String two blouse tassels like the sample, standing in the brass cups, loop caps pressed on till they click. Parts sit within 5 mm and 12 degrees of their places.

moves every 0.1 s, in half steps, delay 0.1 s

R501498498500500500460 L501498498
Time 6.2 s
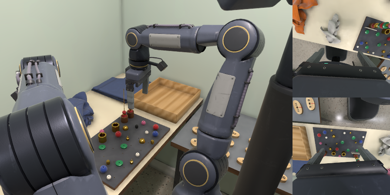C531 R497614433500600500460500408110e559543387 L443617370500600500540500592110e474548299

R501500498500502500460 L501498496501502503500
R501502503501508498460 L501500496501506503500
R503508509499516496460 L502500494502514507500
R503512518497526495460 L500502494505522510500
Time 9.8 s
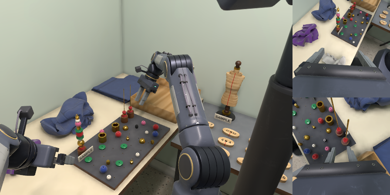C531 R495657499457587476453501588036e531585438 L440620365509576565599500486110e467548261

R496506511
hold
R501498498500500500500
R501496498
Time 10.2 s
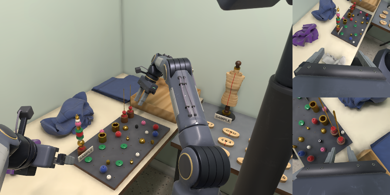C531 R494658500455587477455500589036e531586439 L440620365509576565599500486110e467548261

hold
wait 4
R501494496 L502498494
R502494494
hold
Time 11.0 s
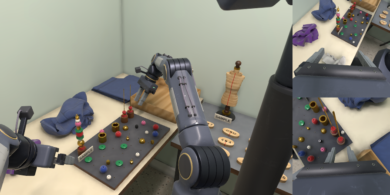C531 R494658500455587477455501589036e531586439 L440620365509576565599500486110e467547261

hold
R501500498
R494502494
R485506489
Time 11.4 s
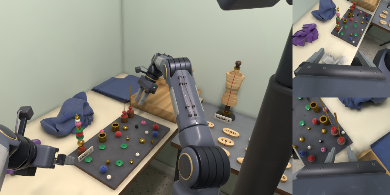C531 R494658500455587477455501589036e531586438 L440620365509576565599500486110e467547261

R476512484
R470516480
R469516480
R472514483500500500477
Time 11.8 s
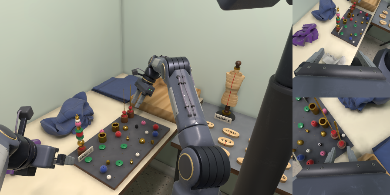C531 R489661497455587477455501589036e528585437 L440620365509576565599500486110e467547261

R481510488
R490506493
R497500495
R499498496
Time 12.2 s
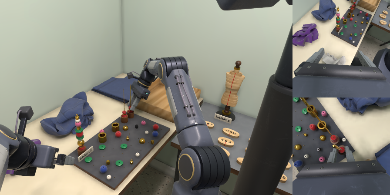C531 R485663495455587477455501589019e527584437 L440620365509576565599500486110e467547261

hold
hold
R499498496500500500492
hold
hold
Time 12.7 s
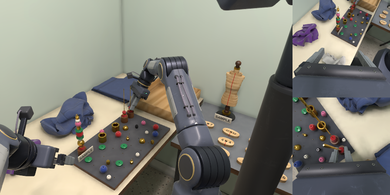C531 R485663495456587478455500589019e527584437 L440620365509576565599500486110e467547261

R501484496
R501468496
R501450496
R502442494
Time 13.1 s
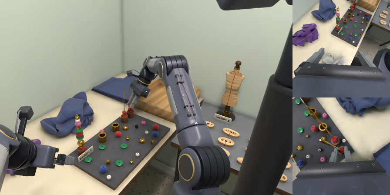C531 R485660495456587477455501589018e527583436 L440620365509576565599500486110e467547261

R503446482499502502500
R506460466499504502500
R509470438499506502500
R506476412499508502500
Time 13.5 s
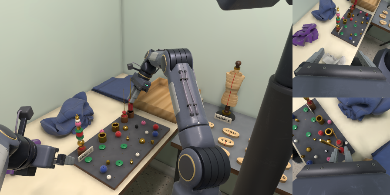C531 R486650490454586478457500590018e529575432 L440620365509576565599500486110e467547261

R495484394499510504500
R480494389499510504500
R460508398497510503500
R443518407497510501500
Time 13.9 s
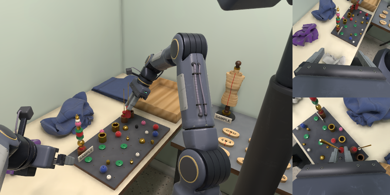C531 R481648466450584481465500594018e535557415 L440620365509576565599500486110e467547261

R436522424500508500500
R434518436501506498500
R440514450501506496500
R451508464502506494500
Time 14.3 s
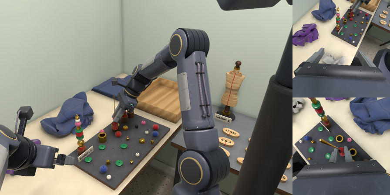C531 R469652453450585484469500595018e533554412 L440620365509576565599500486110e467547261

R467504477
R481500488501502498500
hold
R499498497
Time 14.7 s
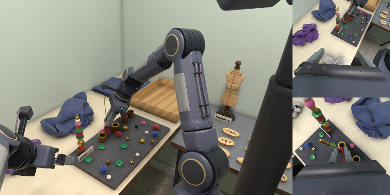C531 R462654449452586486472500596018e530554410 L440620365509576565599500486110e467547261

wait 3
R489498495499500502500
R478498489499500504500
R476500488
R481502492501500504500
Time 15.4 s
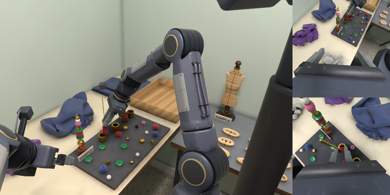C531 R460654448451586485472501596018e529554410 L440620365509576565599500486110e467547261

R489502495
R497504497
R499512497
R501522498
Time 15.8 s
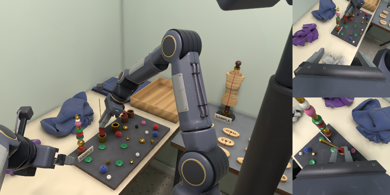C531 R457655448449585485472500596018e528555411 L440620365509576565599500486110e467547261

R501532498
R503538499500500500513
R503528499
R503516497
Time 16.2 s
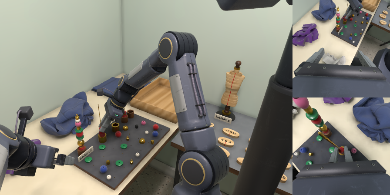C531 R457661448449585485472500596019e525557414 L440620365509576565599500486110e467547261

R501506496
hold
hold
hold
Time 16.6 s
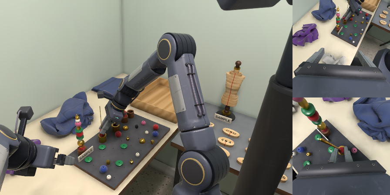C531 R457663448449585485472500596018e525558415 L440620365509576565599500486110e467547261

hold
hold
hold
R514494502
R531492508500500500509
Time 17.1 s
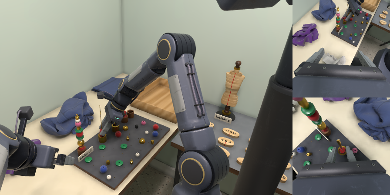C531 R457663447449585485472500596031e525558415 L440620365509576565599500486110e467547261

R560488515
R585484516
R605486512
R613490501501498498500
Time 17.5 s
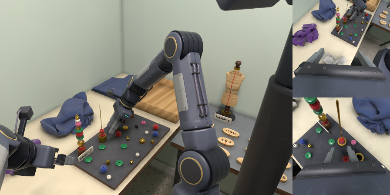C531 R469661450449585485472500596040e531556414 L440620365509576565599500486110e467547261

R611496493501498496500
R607502487501500496500
R590510486499500496500
R574518490
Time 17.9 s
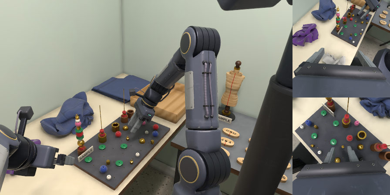C531 R494661449451586486472500596040e543552409 L440620365509576565599500486110e467547261

R548518494
R529512494
R514506496
hold
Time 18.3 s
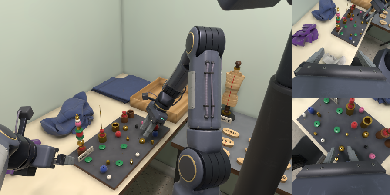C531 R503664448452586485471500596040e544552410 L440620365509576565599500486110e467547261

hold
hold
hold
R495514496
R489530496
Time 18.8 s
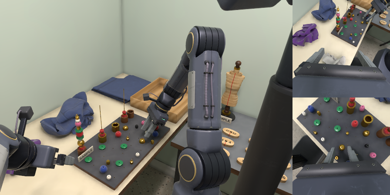C531 R504664448452586485471501596040e544552410 L440620365509576565599500486110e467547261

R485542495
R485542493502502501481
R489532495
R495514496
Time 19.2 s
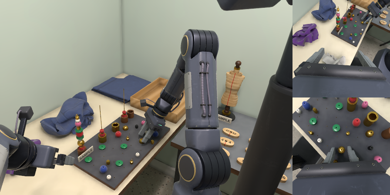C531 R501673448452586485472500596040e541556415 L440620365509576565599500486110e467547261

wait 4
R501498498500500500495
hold
hold
R501486498
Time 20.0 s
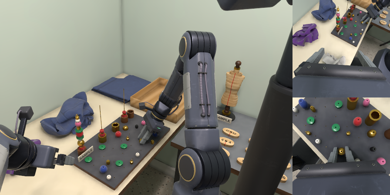C531 R500675447452586486472500596025e540557417 L440620365509576565599500486110e467547261

R499470497
R490446499
R475426499
R456414501
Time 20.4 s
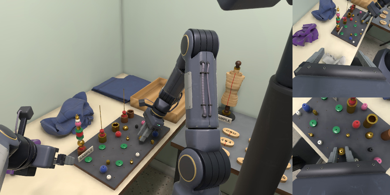C531 R498667448452586486472500596025e542552410 L440620365509576565599500486110e467547261

R441416503
R428416503
R424420502
R424422502
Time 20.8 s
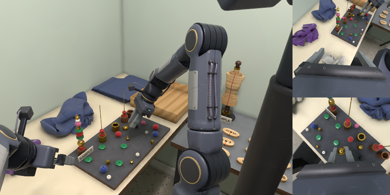C531 R487651448452587486472500596025e543549404 L440620365509576565599500486110e467547261

R426424502
R430428501
R439436500
R452448500
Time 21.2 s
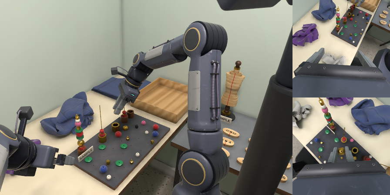C531 R471636449452587486472500596025e541548402 L440620365509576565599500486110e467547261

R460458500
R475474501
R485482500
hold
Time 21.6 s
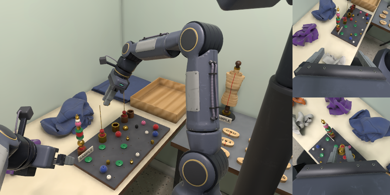C531 R462627449452587486472500596025e538548402 L440620365509576565599500486110e467547261

hold
hold
hold
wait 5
R489500495
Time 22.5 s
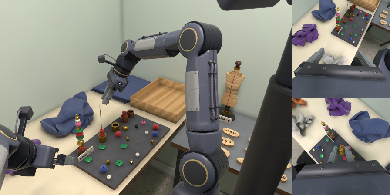C531 R462626450452586486472500596025e538548402 L440620365509576565599500486110e467547261

R475500492
R473500492
R480500492
R489502495
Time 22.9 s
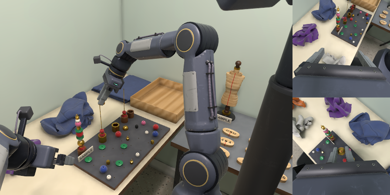C531 R457627448452586486472500596025e536548403 L440620365509576565599500486110e467547261

R495506496
R499512497
R501518498
R503534499
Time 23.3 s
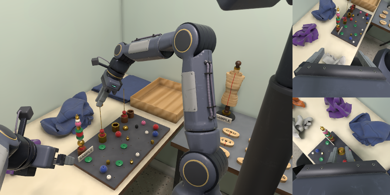C531 R456629448452586486472500596025e535549403 L440620365509576565599500486110e467547261

R503552497
R501568498
R501578498
R503580499
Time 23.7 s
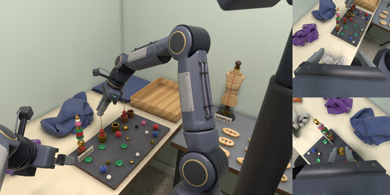C531 R456643448452586486472500596025e531552408 L440620365509576565599500486110e467547261

R503580499
R503566499e484526531
R503550499501500498515
R503530499
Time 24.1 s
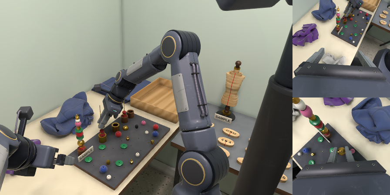C531 R456657448452586486472500596025e527556412 L440620365509576565599500486110e467547261

R501514496
R501504498
hold
hold
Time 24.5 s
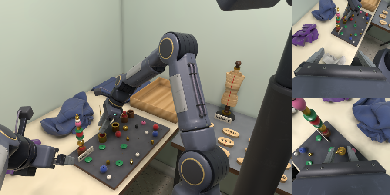C531 R456660448452587486472500596040e526558414 L440620365509576565599500486110e467548261

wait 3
R514496502
R530492505499500502489
R551488510
R568486511
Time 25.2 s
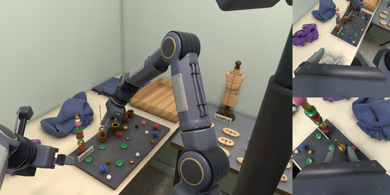C531 R460659449452586486472500596040e528557414 L440620365509576565599500486110e467548261

R581490494
R584494472
R585500449
R581504435
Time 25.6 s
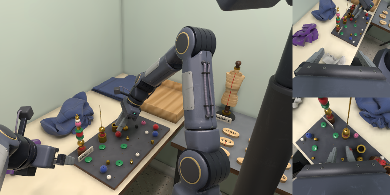C531 R477658447451586486472500596029e537553410 L440620365509576565599500486110e467548261

R581512429501498498500
R576516431
R564520442
R550522455
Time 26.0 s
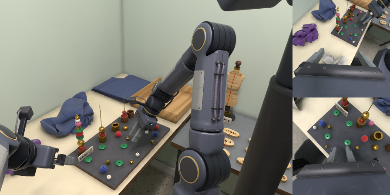C531 R494661431452587486472500596029e548547401 L440620365509576565599500486110e467548261

R533520468
R520512481
hold
R503502497
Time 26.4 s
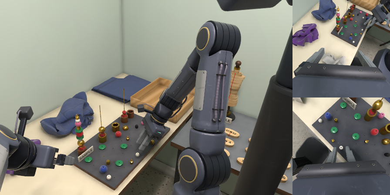C531 R499664427452587486471500596029e549547400 L440620365509576565599500486110e467548261

R501500498
hold
hold
R495514496
R489530495
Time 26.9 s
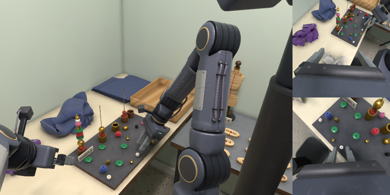C531 R499665427452587486471500596029e549547401 L440620365509576565599500486110e467548261

R485542493
R485542493500500500482
R489532495
R495514496
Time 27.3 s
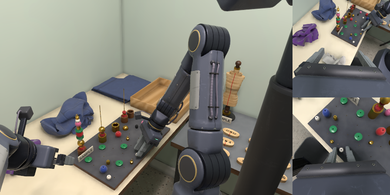C531 R496673426452587485471501596029e545551408 L440620365509576565599500486110e467548261

R499504497
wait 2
R501500498500500500494
R501500498500500500504
hold
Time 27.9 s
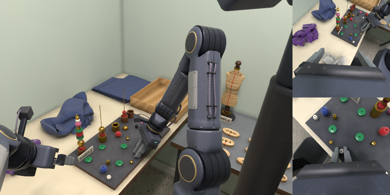C531 R495674426452587486472500596015e544552410 L440620365509576565599500486110e467548261

L503498499
hold
R501498498
R501488498
R498472499
R490444505502506501500
R477424514500512500500
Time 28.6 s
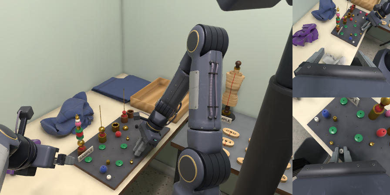C531 R495671426452587486472500596015e545551407 L440620365509576565599500486110e467548261

R459416523500520500500
R446416533499526502500
R436418539499530502500
R433420542499532502500
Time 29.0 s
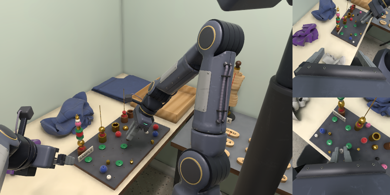C531 R486654432450587493487500599015e550545397 L440620365509576565599500486110e467548261

R433420542500532500500
R434422543500532500500
R438428537500530500500
R446438533499524502500
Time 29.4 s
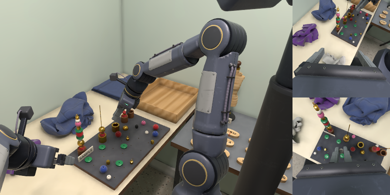C531 R470636442451587506512500599015e550544394 L440620365509576565599500486110e467548261

R456448528501520503500
R466458521500514500500
R477470514500508500500
R487482509500504500500
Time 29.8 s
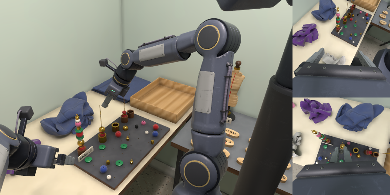C531 R462627447452587511522500597015e547545395 L440620365509576565599500486110e467548261

R495492503
hold
hold
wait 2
R489498501
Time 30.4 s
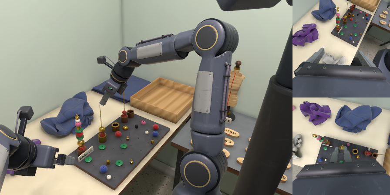C531 R461626448451587511523500597015e546545396 L440620365509576565599500486110e467548261

R478498504
R476500503500502500500
R484502503
R491504501
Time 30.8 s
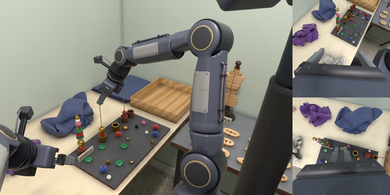C531 R458626448452587511523500597015e543545397 L440620365509576565599500486110e467548261

R496506499
R501512498
R503522499
R502544501
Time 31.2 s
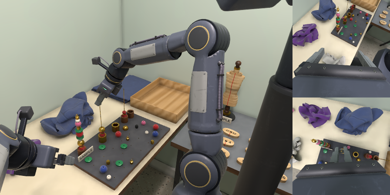C531 R456629449452587512524500597015e541546398 L440620365509576565599500486110e467548261

R501566498
R501584498
R503590499
R503578499
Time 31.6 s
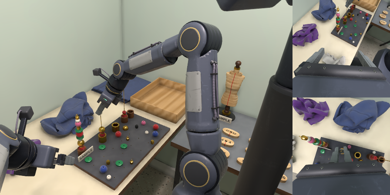C531 R456641449452587512524500597015e537548402 L440620365509576565599500486110e467548261

R503558499502500501514e484520533
R503538497e492516525
R503518499e495508511
hold
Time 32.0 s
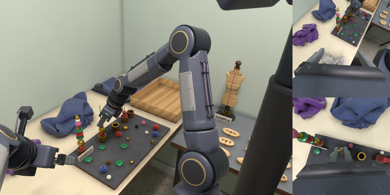C531 R456655449451587512524500597029e532552408 L440620365509576565599500486110e467547261

hold
hold
R501498498
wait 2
R514496496
